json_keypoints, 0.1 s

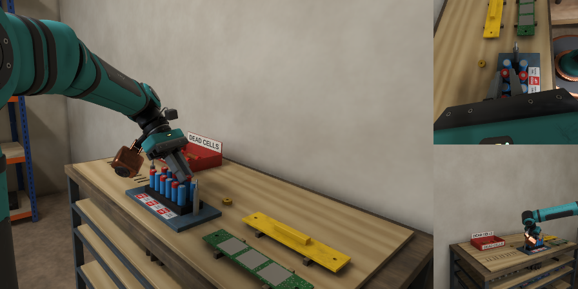R 534 -105 96, -27 -63 -73, -92 40 0, 17. Base. Camera -169 -297 377, 95 16 -26, 18 -98 5
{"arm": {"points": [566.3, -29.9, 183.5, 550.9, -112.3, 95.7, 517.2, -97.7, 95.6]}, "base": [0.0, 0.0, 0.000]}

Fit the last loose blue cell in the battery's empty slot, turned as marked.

{"arm": {"points": [566.0, -29.6, 182.9, 555.5, -114.6, 95.7, 512.6, -96.1, 95.3]}, "base": [0.0, 0.1, 0.000]}
